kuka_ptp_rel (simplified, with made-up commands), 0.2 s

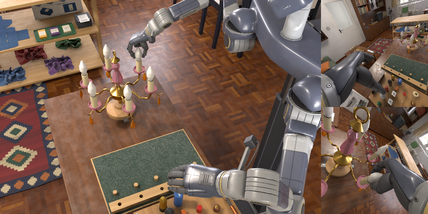R joints 98 103 -102 105 68 -49 50, 417 -505 238, -1 -5 -100, 86 -51 2, 25, tips 10 26 124, 24 65 125, 7 68 125, -9 41 58, -21 40 52. L joints 50 72 -19 78 85 -111 -6, 487 309 432, -7 -41 -91, -85 50 -16, 96, tips 15 12 123, 21 -106 124, 4 -106 125, -13 -107 122, -28 -104 102. Torso joints 640. Base. Camera 733 751 1217, -22 -66 -72, -95 32 0

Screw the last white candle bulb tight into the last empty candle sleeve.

R: GRIP(10.4)
R: SET_thumb({thumb_x -1.7, thumb_y -7.0, thumb_z 2.7})
R: SET_index({index_x 0.6, index_y 1.6, index_z 0.7})
R: SET_middle({middle_x 0.1, middle_y 3.1, middle_z 1.2})
R: SET_ring({ring_x -0.9, ring_y 1.2, ring_z -1.2})
R: SET_little({little_x -0.3, little_y 0.9, little_z -0.8})
L: PTP_REL {A1 0.00, A2 0.00, A3 -0.01, A4 -0.05, A5 -0.01, A6 0.01, A7 -0.04}
